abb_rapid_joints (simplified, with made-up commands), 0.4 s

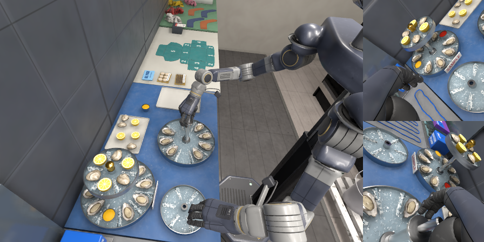R joints 50 46 -79 90 64 -65 -31, 493 -108 183, 1 1 -100, 50 87 1, 50, tips 15 13 125, 24 78 125, 6 78 125, -10 43 56, -22 42 51. L joints 66 31 -22 110 48 -110 -36, 394 389 304, 0 0 -100, -94 34 0, 96, tips 15 12 123, 21 -106 124, 4 -106 125, -13 -107 122, -28 -104 102. Torso joints 725. Base. Camera 505 579 910, 2 -68 -73, -99 -10 6
T_ROB_R: MoveAbsJ [49.9,46.0,-78.8,89.8,63.8,-64.6,-31.2], v10, fine, tool0;
T_ROB_R: g_MoveTo 49.8;
T_ROB_R: Set_thumb [15.1,13.4,124.6];
T_ROB_R: Set_index [24.1,78.1,125.4];
T_ROB_R: Set_middle [6.1,78.4,125.5];
T_ROB_R: Set_ring [-10.0,42.5,55.9];
T_ROB_R: Set_little [-22.0,41.9,50.6];
T_ROB_L: MoveAbsJ [65.9,30.8,-22.1,109.5,47.9,-110.1,-36.0], v10, fine, tool0;
T_ROB_L: g_MoveTo 96.0;
T_ROB_L: Set_thumb [15.1,12.0,123.1];
T_ROB_L: Set_index [21.1,-105.7,124.2];
T_ROB_L: Set_middle [4.0,-106.2,125.3];
T_ROB_L: Set_ring [-12.5,-106.9,121.5];
T_ROB_L: Set_little [-28.1,-104.4,102.2];
Set_torso [724.8];
Set_base [0.0,0.0,0.0];

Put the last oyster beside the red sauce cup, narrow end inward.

T_ROB_R: MoveAbsJ [49.9,46.2,-78.7,90.1,63.9,-64.8,-31.0], v10, fine, tool0;
T_ROB_R: g_MoveTo 58.2;
T_ROB_R: Set_thumb [15.2,9.5,124.6];
T_ROB_R: Set_index [24.1,82.8,125.3];
T_ROB_R: Set_middle [6.1,83.1,125.4];
T_ROB_R: Set_ring [-10.0,40.7,63.0];
T_ROB_R: Set_little [-21.5,40.2,54.9];
Set_base [-0.1,0.0,0.0];
